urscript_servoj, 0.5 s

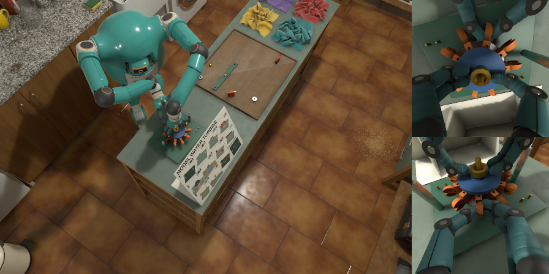R joints 116 30 -103 122 -146 89 36, 486 26 56, 82 7 -57, 8 -100 0, 6, tips 0 -13 146, 12 10 147, -12 10 146. L joints 124 35 -104 72 -63 73 156, 558 31 79, 0 0 -100, -20 98 0, 35, tips 0 27 129, 12 -25 131, -12 -25 131. Torso joints 441. Base. Camera 1248 -169 1520, -37 20 -91, 44 90 2
servoj([2.0199, 0.5177, -1.8061, 2.1324, -2.5558, 1.5612, 0.6245]) # right
rq_move(244) # right
set_thumb([0.000, -0.013, 0.146]) # right
set_index([0.012, 0.010, 0.147]) # right
set_middle([-0.012, 0.010, 0.146]) # right
servoj([2.1586, 0.6156, -1.8199, 1.2579, -1.0984, 1.2706, 2.7292]) # left
rq_move(184) # left
set_thumb([0.000, 0.027, 0.129]) # left
set_index([0.012, -0.025, 0.131]) # left
set_middle([-0.012, -0.025, 0.131]) # left
set_torso([0.441])
set_base([0.000, 0.000, 0.0000])

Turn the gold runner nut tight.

rq_move(255) # right
set_thumb([0.000, 0.001, 0.139]) # right
set_index([0.012, -0.001, 0.143]) # right
set_middle([-0.012, 0.001, 0.143]) # right
servoj([2.1585, 0.6171, -1.8180, 1.2558, -1.0987, 1.2738, 2.7197]) # left
rq_move(204) # left
set_thumb([0.000, 0.022, 0.129]) # left
set_index([0.012, -0.021, 0.131]) # left
set_middle([-0.012, -0.020, 0.131]) # left
set_base([0.000, 0.000, -0.0002])
